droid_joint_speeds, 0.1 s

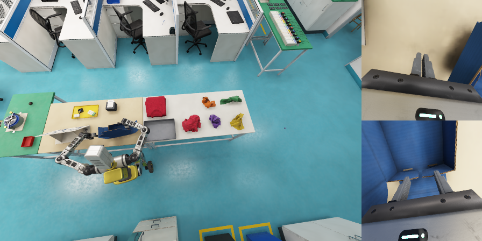R joints 97 37 -103 91 -80 74 -38, 489 -138 83, 3 15 -99, 100 1 3, 58. L joints 100 59 -113 97 -81 61 -146, 481 270 48, 14 -21 -97, -3 -98 21, 5. Torso joints 348. Base. Camera -150 -611 1682, 32 -13 -94, -28 -96 4

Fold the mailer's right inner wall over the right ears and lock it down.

[0.00, 0.00, 0.00, 0.00, 0.00, 0.00, 0.00, 0.47, -0.18, -0.02, 0.11, -0.24, 0.37, -0.05, -0.35, 0.59, 0.000, 0.000, 0.000, 0.00]
